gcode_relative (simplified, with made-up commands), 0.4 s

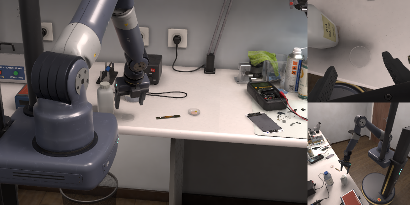R 129 524 71, -19 37 -91, 89 46 0, 78. Camera 422 -1083 862, -11 89 -44, 99 13 1

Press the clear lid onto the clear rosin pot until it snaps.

G91 G1 X-4.3 Y7.5 Z-23.2 A0.0 B0.0 C0.0 S63.7
